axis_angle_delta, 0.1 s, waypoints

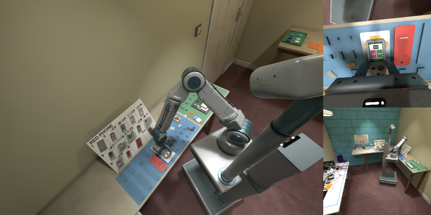R 251 381 38, -1 0 -100, -40 92 0, 50. Base. Camera -121 480 985, 58 -21 -79, -43 -90 -8

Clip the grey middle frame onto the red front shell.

position: 0.0 0.0 -0.8; gripper: 4.8
base: 0.0 0.0 0.0
